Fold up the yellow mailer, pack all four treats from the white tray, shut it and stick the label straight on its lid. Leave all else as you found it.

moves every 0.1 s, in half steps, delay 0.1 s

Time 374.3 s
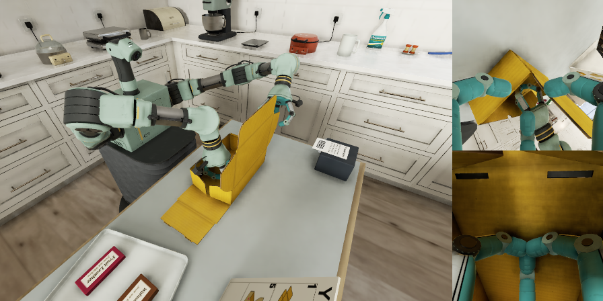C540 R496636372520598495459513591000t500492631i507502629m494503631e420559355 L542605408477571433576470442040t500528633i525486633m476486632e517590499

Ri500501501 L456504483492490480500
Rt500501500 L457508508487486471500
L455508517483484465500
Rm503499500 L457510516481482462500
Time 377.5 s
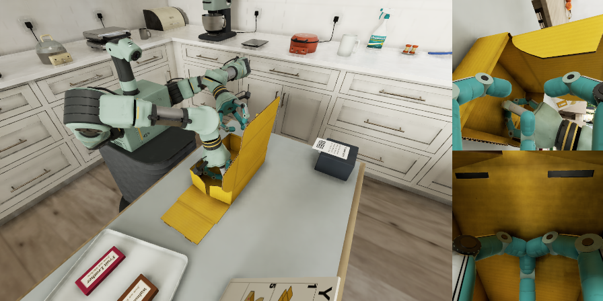C540 R496636372520598495460513591000t500492631i507502629m494503631e420559355 L512603403544542421546414480040t500528633i524486633m476486632e516586512

hold
R506504492 L499500492507494510500t500495500i496502500m504502500
R510474490 L496500485513486519500
R507432487500500497500m503499499 L494500478520480527500t500495500i496502500m504502500
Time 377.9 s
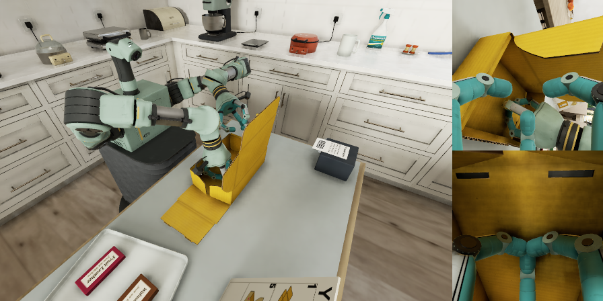C540 R496635372519598495460513591000t500492631i508503630m494504632e420559355 L512603403544545422549415479036t500526633i523487633m478487632e516586512

R497392493501496496500 L491500479521478530500t500497500i496502500m504502500
R482362497500494497500 L486498482522478531500t500497500i496502500m504502500
R472364494500488497500t500500499 L487498483522478531500t500497500i496502500m504502500
R461394469499478502500t500495500i503502500m498501499 L490500480522478531500t500497500i496503500m504503500
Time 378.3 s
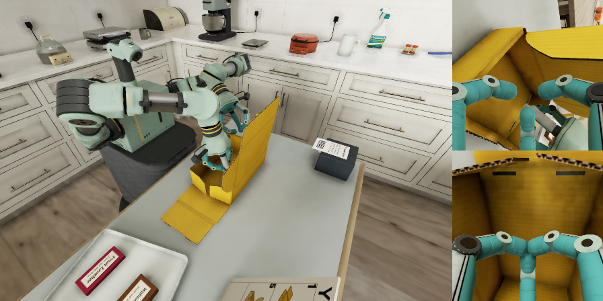C540 R496619370521598495458513590000t500492632i508504631m494504633e416554357 L511604400544561434565428477026t500521633i518489633m482489632e514579503

R447432444499466504500t500485502i512508502m488507501 L494502478522478531500t500496500i496503500m504503500
R437470420500458507500t500479502i517511501m482510500 L494504478522478531500t500496500i496503500m504503500
R433490412498454506500i515509501m484509501 L492504480522478531500t500496500i495502500m504502500
R431502411498454506500e449532438 L492502480522476531500t500496500i495502500m504502500
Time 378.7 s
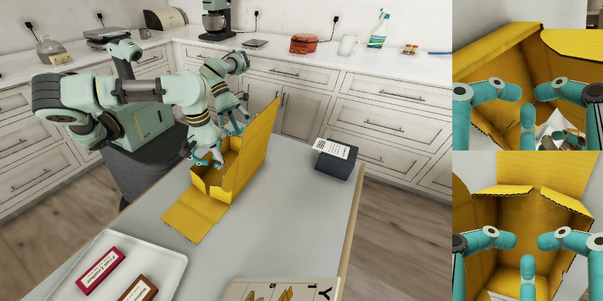C540 R487608361519598499441513580030t500474634i520512632m482511633e407550354 L510606397539577449580444478016t500517633i514493633m487493633e511574493

R433504412498454506500t500498499i503502500 L492500480522476531500t500495500i495502500m504502500
R434506410500454507500 L492502480522476531500t500495500i496503500m504502500
R434506410500454507500t500501499e458534452 L494502481522478531500t500495500i496503500m504502500
R434508413498452506500i499499500e461536455 L494502481521478530500t500495500i495503500m504503500
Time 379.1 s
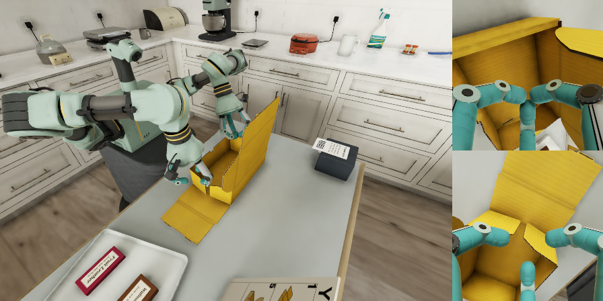C540 R476609346516599503422511561043t500470633i525515633m476514633e397555345 L509607393530589464591463483004t500511633i508495633m491495633e507570482

R437510417498452506500t500501500e466536458 L496502482521478530500t500495500m504503500
R445524426498452506500t500501500e475544460 L495502484520480527500t500497498i496502498m503502498
R455540440498454506500t500501500e483546463 L496506485518482526500t500496497i495503496m505502496
R469564461499452504500t500501500 L498522489513488517500i495503496m505502496
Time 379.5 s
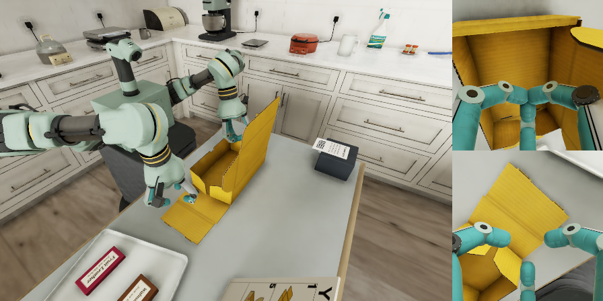C540 R466612332511599506408508537041t500471633i525514632m476514633e390561337 L508607390517596479598481492000t500508634i506496634m493496634e503568472

R480580476500454503500 L500544493
R491582489502458504500 L502564497
R495572496500466503500 L504576498
R497546500500478503500 L505582496
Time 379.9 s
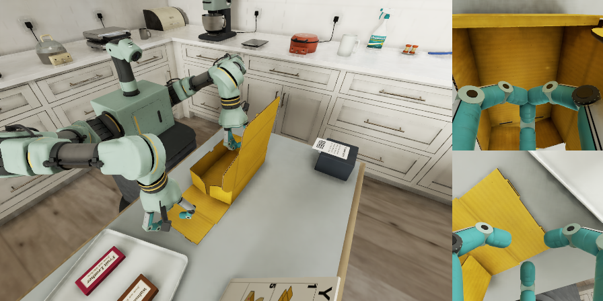C540 R463625327507599509401506512041t500472633i525514632m476514633e388569331 L508615389513598484599486495000t500508633i506496634m493496633e503571467

L505582496
R499504502 L504576495
L502570497
L501558498
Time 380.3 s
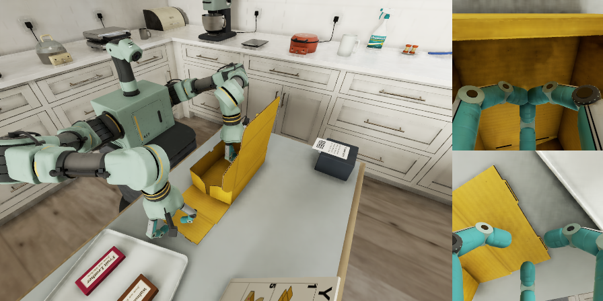C540 R462629327505599510400505505041t500472633i525514632m476514633e389572330 L509629388513598484599486495000t500508633i506496634m493496633e507579467

L503548500
L503540500
L503536500i496503498m504502498
L503536500i497502498
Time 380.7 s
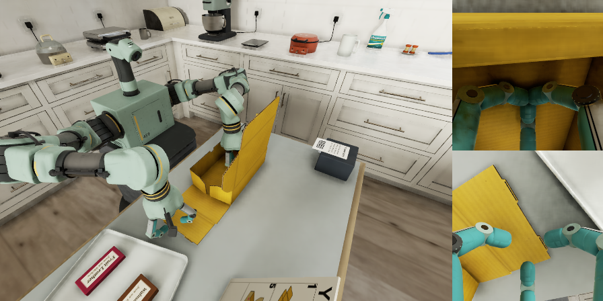C540 R462629327506599510400505505041t500472633i525514632m476514633e389572330 L509635387513598483599486495000t500508633i505497632m493497632e509584467

Lt500490494i489506492m512506492
Lt500484488i481510483m520510483
Lt500481485i477513478m523512478
hold
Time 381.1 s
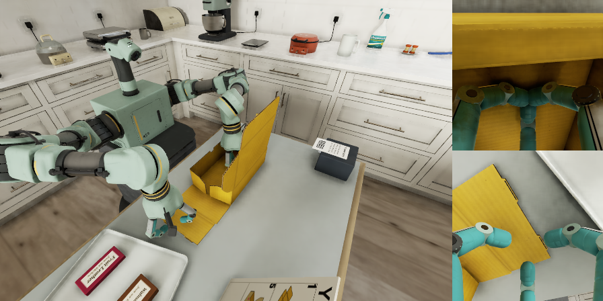C540 R462629327506599510400505505041t500472633i524514632m476514633e389572330 L509636387512598484599487495000t500507632i505497631m494497631e509585466

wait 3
R504500501
hold
Lt500486489i482510483m519510483
Lt500490493i486507489m514508489
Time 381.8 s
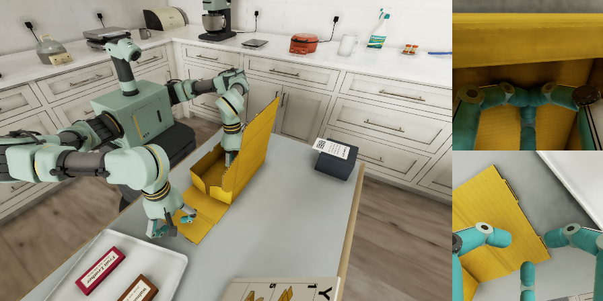C540 R462629327506599510400505505041t500472633i525514632m476514633e390572330 L509636387512598484599487495000t500506631i505498631m494497631e509585466

Lt500494496i491504494m509505494
Lt500498499i497500498m503502498
Lt500499500i498499500m501501500
R502506501 Lt500499500
R502518501 Lt500499500i499499500m501501500
R503532502 Lm500501500
R502538504 Lt500496497i495502497m505504497
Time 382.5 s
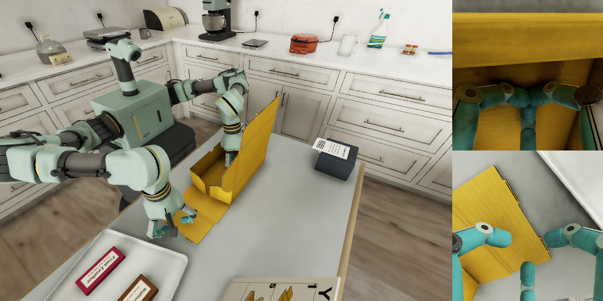C540 R462630327506599510400505505041t500472633i525514632m476514633e390573330 L509636387512598484599487495000t500508632i505497631m494497631e509585466

R505532506 Lt500489493i486507490m513508490
R506520512 Lt500483487i479511480m521512481
R511508515 Lt500482487m521512480
R513504519 Li479511479m522512479
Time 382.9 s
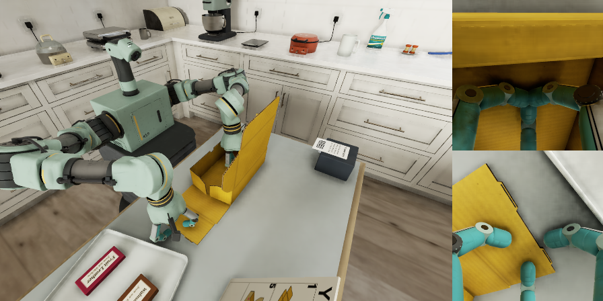C540 R463636328506599509400505505040t500472633i524514632m476514633e390575328 L509636387512598485599487495000t500507631i505498630m494498630e509585466

R513504517 Li479512479
R509504511 Lm522512479
Ri500500501 Lt500483487
Lt500484488i480511481m520511481
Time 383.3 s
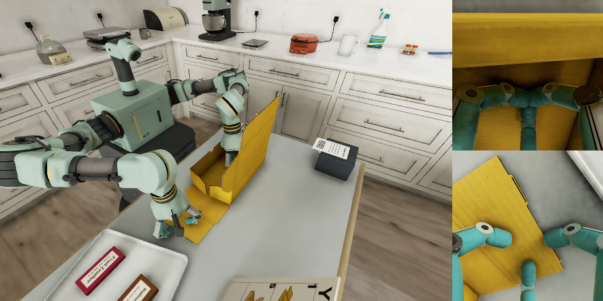C540 R465636330506599509400505506040t500472632i525514632m476514632e392575329 L509636387512598485599487495000t500507631i505498630m494498631e509585466

Lt500488492i484508487m516509487
Ri499499502m498499501 Lt500492495i489505492m511506492
R502502504504500498500 Lt500496498i494501497m505503497
R503496502510500493500 Lt500500501i498499500m501501500
R502492501517500490500i498499502 Li499498500
R502490501521500488500m501501500 Lm501501500
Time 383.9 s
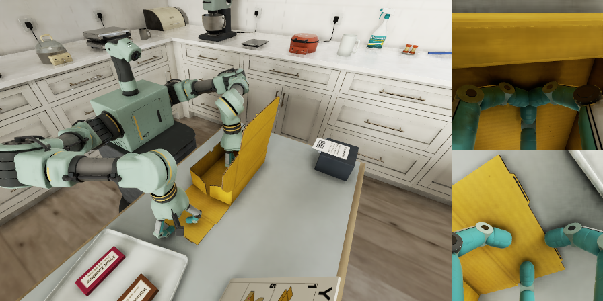C540 R465635330507599510400506506041t500472633i526515633m475513633e391575329 L509636387512598484599487495000t500508631i505497630m494497631e509585466

R500488500521500488500 Lt500499500m500501500
R500486503519500487500i497498499 Lt500493496i491504494m509506494
R500486503515500489500 Lt500486490i483508485m517510485
R502484501515500489500 Lt500482486i479511479m521512480
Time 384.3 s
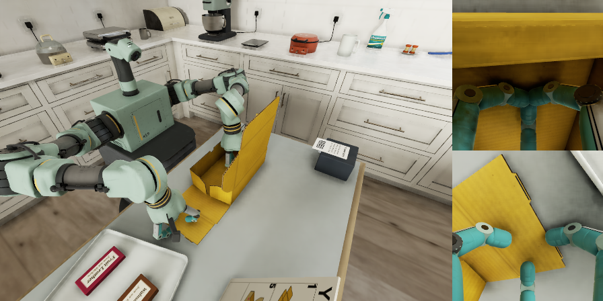C540 R465634330513597521401512507042t500472633i526515635m476514633e387578326 L509636387512598484599487495000t500508631i505497630m493497630e509585466

R503482502i496497497 Lt500483487m521512480
R504480505504500498500i495497497 Lt500483488i479511480m521512480
R504478508495500504500i495497497 Li479512480m522512480
R506478509489500509500i495497497
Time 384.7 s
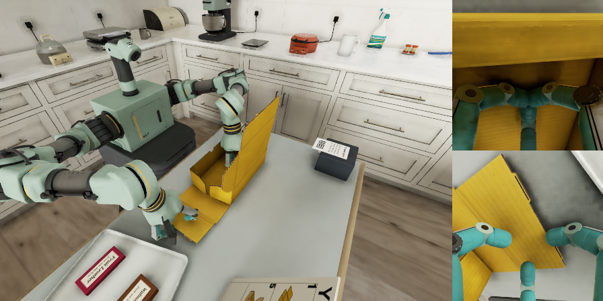C540 R465631330518594527402517508042t500472633i526515634m476514633e385580325 L509636387512598485599487495000t500507630i505498630m494498630e509585466

R507478510485500511500i494497497 Lt500483487i478512479
R509478511482500512500i494497497 Lm522512479
R511478513481500513500i494496497 Lt500486490i482510484m519509484
R511476515481498513500i493496497 Lt500490493i486507489m514507489
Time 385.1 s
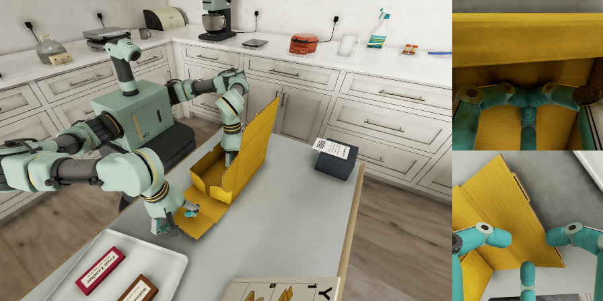C540 R465628331513597520401512507042t500472633i526515633m476514633e388575328 L509636387512598485599487495000t500507631i505498631m494498631e509585466

R512478518481498513500 Lt500494496i491503494m509504494
R513478519485500511500i493496497 Lt500498500i497500499m503501499
R509488514 Lt500500501i498499500m501500500
R500506500502500501500i492496497 Li498498500
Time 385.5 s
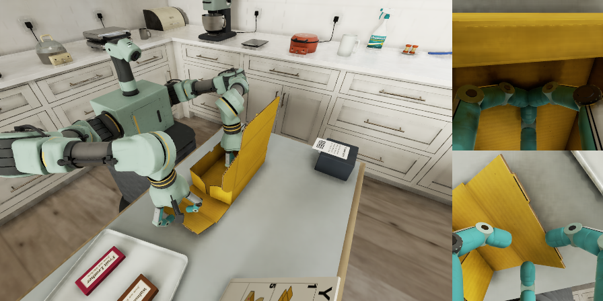C540 R466624333506599509400506506041t500472633i526515633m476514633e393569332 L509636387512598484599487495000t500507631i505498631m494498631e509585466

R490524483510500493500i492495497 Li499499500m501501500
R481534472519500487500 Lt500496497i495501497m505503497
R479534470525500483500i493496497 Lt500489492i486507489m514508489
R483528473528498481500 Lt500483487i479511480m521512481
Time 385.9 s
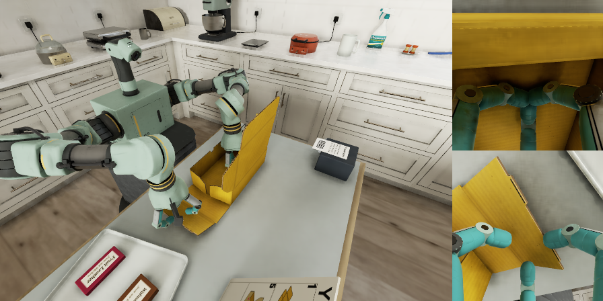C540 R465627331508599512400507506039t500472633i523513632m476514633e391572330 L509636387512598484599487495000t500508631i505497630m493497630e509585466

R486522478531500481500i501501501 Lt500482487m522512480
R490518483528500481500i505503502 Li479511480
R494512488523500485500
Ri504502502 Li479512479
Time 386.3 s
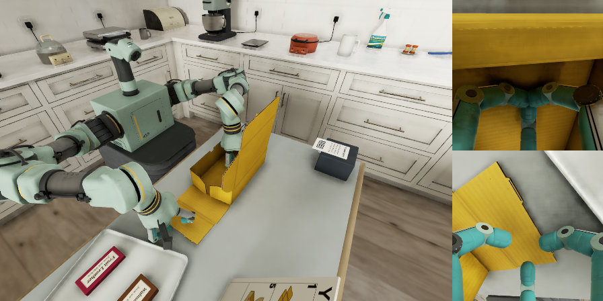C540 R463631327519594529402517508037t500472633i520512631m476514633e383581325 L509636387512598485599487495000t500507631i505497630m494498630e509585466

Ri502501501 Lt500483487m522512479
R502500501 Lt500484489i480511482m520511482
Lt500488492i484508487m516509487
Lt500492495i489505492m511506492
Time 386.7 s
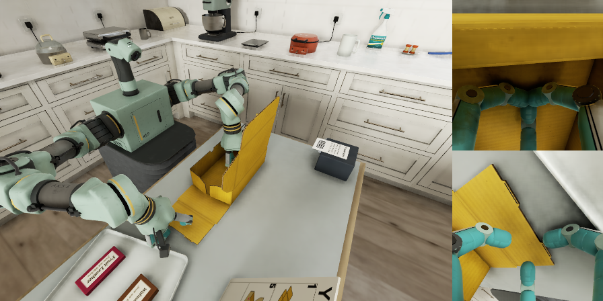C540 R462632327522591534403521509040t500472633i524514633m476514633e382584324 L509636387512598484599487495000t500507631i505497631m494498631e509585466

Lt500497498i494502497m506503497
Lt500500501i499499500m501501500
R502502501495500504500 Lt500500501i499498500
R505508504486500509500 Lt500499500m501501500
R508512506475500517500e530470517 Lt500499500m501501500
R511516505470500521500e539462521 Lt500493496i491504494m509506494
R511514505468500521500 Lt500486490i483508485m517510485
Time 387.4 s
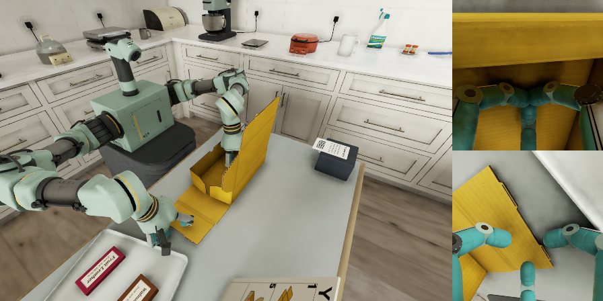C540 R463633327518594529402517508040t500472633i524514633m476514633e383582324 L509636387512598484599487495000t500508631i505497630m493497630e509585466

R511514505470500521500 Lt500482486i479511479m521512480
R510512507477500515500 Lt500483487m522512480
R510508510i501500500 Lt500483488
R512506514 Li479512480
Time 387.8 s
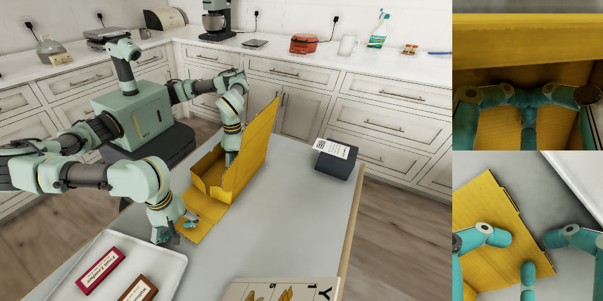C540 R464635327507599512400507506040t500472633i523514632m476514633e390576328 L509636387512598485599487495000t500507630i505497630m494498630e509585466

R513504517i501500501m499499500
R511504515500500500500 Lt500483487i479512479
Lt500484488i480511481m520511481
Lt500488492i485508487m516508487
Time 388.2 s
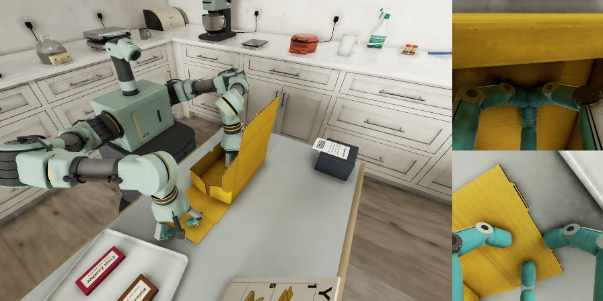C540 R466636329506599509400505506039t500472633i524514632m476514632e392575329 L509636387512598484599487495000t500507631i505498631m494498631e509585466

R502504504 Lt500492495i489505492m511506492
Ri500500502 Lt500496498i494501497m506503497
Lt500500501i499499500m501501500
Rm499501501 Li499498500
Ri499500502 Lm501501500
Lt500499500m501501500
Lt500493495i491504493m509505493
Lt500486490i483508485m517510485
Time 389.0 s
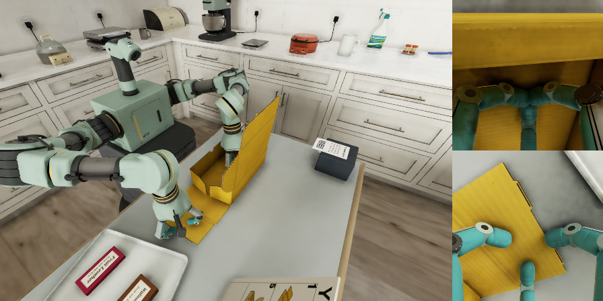C540 R466635329506599509400505506041t500472633i525515633m476514633e393575329 L509636387512598484599487495000t500508631i505497630m493498630e509585466

R504506505 Lt500482486i479511479m521512480
R504506508i499499501m500500499 Lt500483488i479511480
Ri498499501 Lt500483488m522512480
R503504507
R502502504508500496500 Li479512479
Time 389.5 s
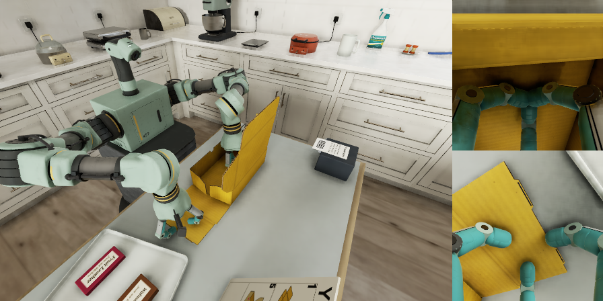C540 R466635330506599508400505506041t500472633i526515633m476514632e393574329 L509636387512598485599487495000t500507631i504497630m494498630e509585466

R502498504513500492500i497498501m500500501 Lt500483487
R502494504517500490500i496498501 Lt500486490i482510484m519509484
R502492504518500488500 Lt500490494i487507490m514506490
R502492504518498488500i495497500 Lt500494497i492503495m509503495
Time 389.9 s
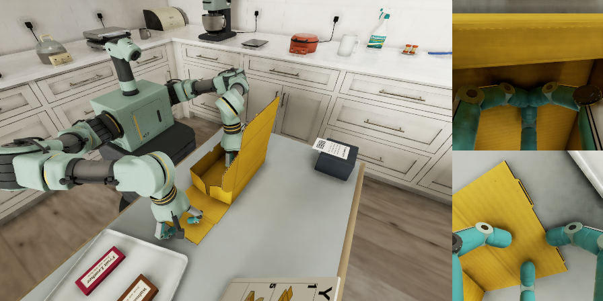C540 R466634330510599514401509506042t500472633i527515634m476514633e391576328 L509636387512598485599487495000t500507631i504498631m494498631e509585466

R502490504517500490500i494497499 Lt500498500i497500499m504500499
R502490504516500492500i493497498 Lt500500501i499499500m502500500
R502488504516500492500i493496497 Li499499500
R502486504514500491500i492496496 Lt500499500i499499500m501500500
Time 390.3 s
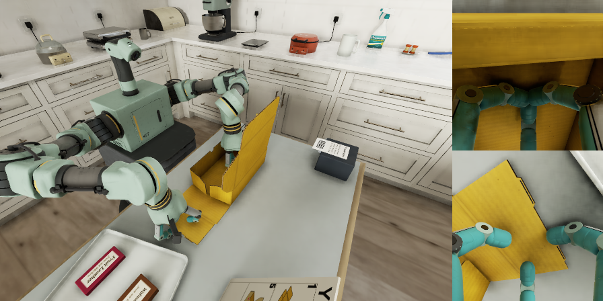C540 R466633330515596523401513507043t500472633i527516635m476514633e388578327 L509636387512598484599487495000t500508632i505497630m493497630e509585466

R502486504513498492500i492496495 Lt500496497i495501497m506502497
R504490505509498494500i491496495 Lt500489492i486507489m514507489
Ri491495495 Lt500483487i479511480m521511481
Ri491495495 Lt500482487m522511480
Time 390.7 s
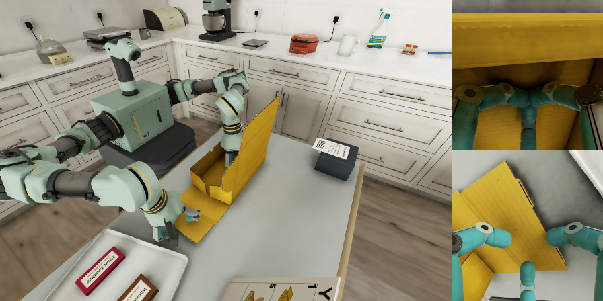C540 R466631330518594528402517508042t500472633i526515634m476514633e387580326 L509636387512598484599487495000t500507630i505497630m493498630e509585466

Lt500483488i479511480
Ri491495495 Lt500483488
Ri490495496 Li479512479
R504494508500500500500i490495496 Lt500483487i478512479m522512479
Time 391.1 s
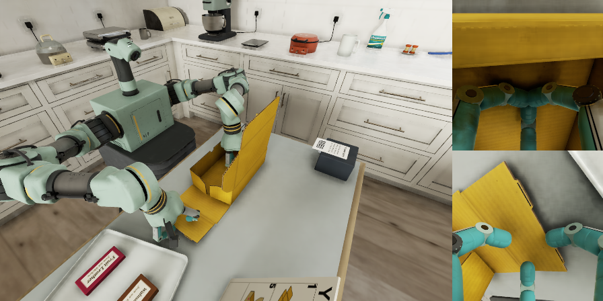C540 R466631330519594529402517508042t500472633i526515632m476514633e386580325 L509636387512598485599487495000t500507631i505497630m494498630e509585466

R506490509496500502500 Lt500485489i480511482m520511482
R506484512492500504500i490494496 Lt500488492i484508487m516509487
R506482512490500507500 Lt500492495i489505492m511506492
R506482512489498509500i490494496 Lt500497498i494502497m506503497
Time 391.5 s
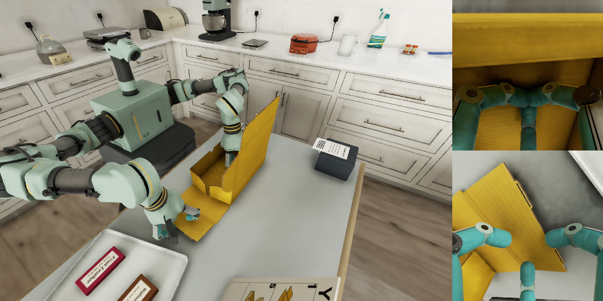C540 R466630330517595525402516508041t500472633i525515632m476514633e387579326 L509636387512598485599487495000t500507631i505497631m494498631e509585466

R506486512491498509500 Lt500500501i499499500m501501500
Li499498500
R506496509499500502500i490495496 Lt500499500m501501500
Lt500499500m501501500
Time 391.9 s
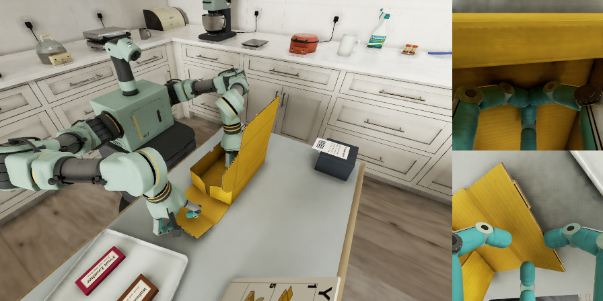C540 R466628330513597520401512507040t500472633i524514632m476514633e390575328 L509636387512598484599487495000t500508632i505497630m493498630e509585466

Lt500494496i492503495m508505495
Ri491495497 Lt500487491i484508487m516509487
R502498501500500500500 L502500501500500500500t500482487i479511480m521512480
Lm522512480
hold
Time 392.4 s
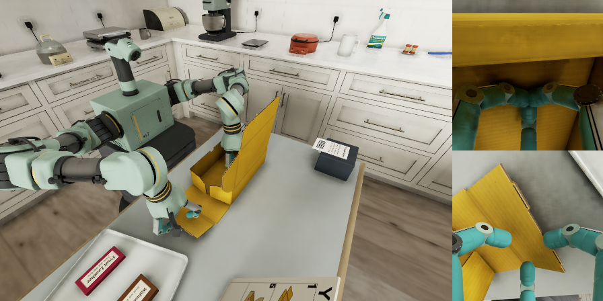C540 R466628330513597520401512507039t500472633i523513632m476514633e390575328 L509636387512598486599487495000t500507631i505497631m494498630e509585466

Lt500483487i478512478
Ri495497498
Ri496498499 Lm522511479
Ri497499499 Lt500486489i481510482m519510483
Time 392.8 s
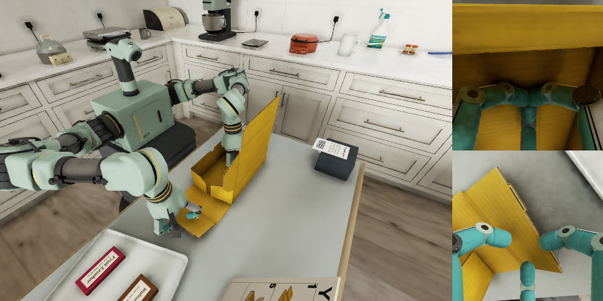C540 R467628330513597520401512507036t500472633i519511631m476514633e389575328 L509635387512598485599487495000t500506632i505497631m494498631e508584466

R501498506500500500500i504502501 L499512502496500499500t500490492i486507487m515507488
R501494508496500502500i506503502 L497526500494500498500t500494495i491504492m510504492
R503490512492500504500i506503502 L497532500494500498500t500499498i496500497m504500497
R506486512488500506500 Lt500501499i499498499m501499499
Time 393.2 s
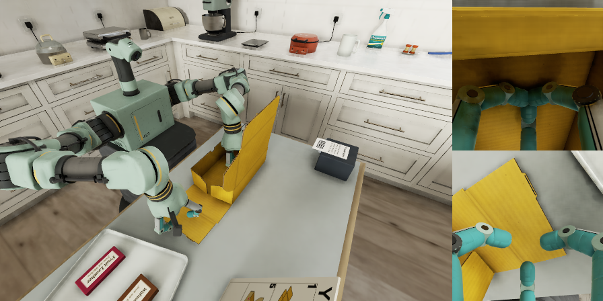C540 R467627331512597519401511507038t500472633i521512632m476514633e389575328 L509636387513598483599486495000t500507631i505498631m494498631e509584467

R505488506490500507500 L500532500
Lt500499500
Lt500499500i500497501m501499501
hold
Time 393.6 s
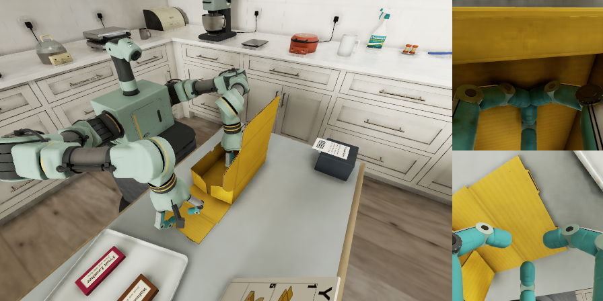C540 R467626332509599514401508507040t500472633i524514632m476514633e392572331 L509636387512598483599486495000t500509631i505498630m493498630e509585467

hold
R497512493496500502500 L498532499
R492526484492498504500 L497534498t500499500
R488538479 L495536496m500499501
R490540480494500505500 L494538495t500499500i501497501
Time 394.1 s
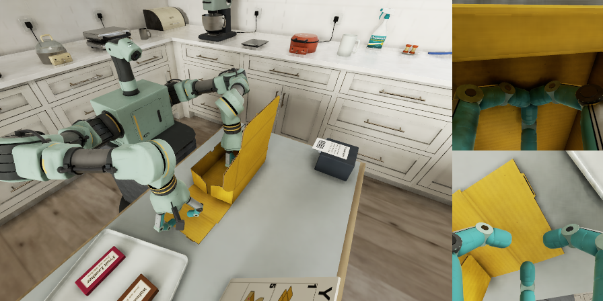C540 R466628330508599511400507506040t500472633i524514632m476514633e392572330 L509636387512598483599487495000t500510631i505499630m493498630e509585467

R494542488 Lt500495498i496499498m505501498
R498538496 Lt500488493i487504490m513506490
R504526505 Lt500481488i480508482m520510482
R507512510 Lt500481487i479509480m521510481
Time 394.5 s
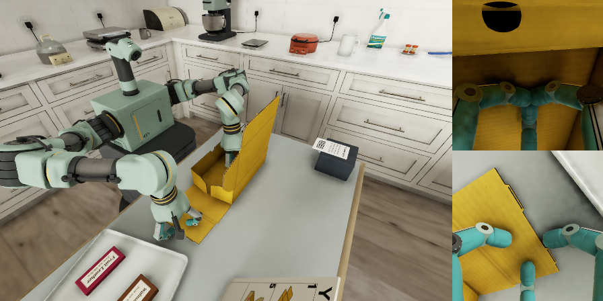C540 R465635328506599509400505506040t500472633i524514632m476514633e392575329 L509636387512598483599487495000t500509630i506499629m494498629e509585466

R509504514
R511504515m499500500 Lt500482488i479509480
Ri501501501 Li478510480m521511480
hold
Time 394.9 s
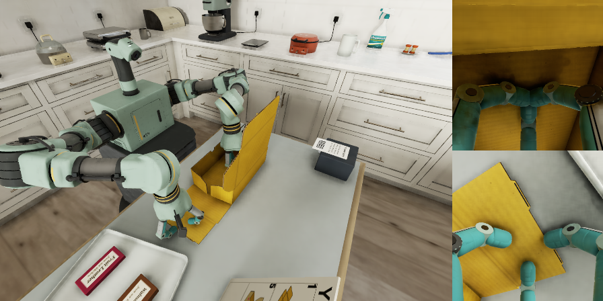C540 R466636330506599509400505506040t500472633i525514632m476514632e393575329 L509636387512598483599486495000t500508630i505500630m495498630e509585466

R504504505
Ri498499501 Lt500485490i482507484m517509484
Lt500489494i486504490m513506490
Ri497498501 Lt500493497i491501495m508504495
R500500503505498496500 Lt500497500i497497499m502501499
R500496503511498491500 Lt500499500i498496500m501500500
